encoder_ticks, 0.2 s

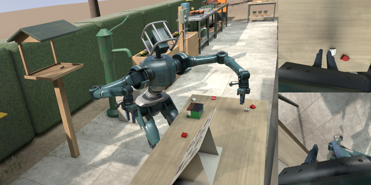R joints 116 114 -107 135 -92 102 -76, 235 -425 136, 1 0 -100, -99 -14 -1, 46. L joints 98 53 -110 80 -82 79 41, 522 353 88, -1 -1 -100, -27 96 0, 15. Torso joints 298. Base. Camera 1502 -1143 917, -78 50 -38, 57 82 -10
3369,3345,834,3588,999,3208,1187,46,3167,2648,800,2959,1115,2943,2517,15,298,0,0,2048

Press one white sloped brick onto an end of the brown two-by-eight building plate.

3368,3345,834,3588,999,3208,1187,46,3149,2653,800,2891,1114,2936,2537,15,298,0,0,2048
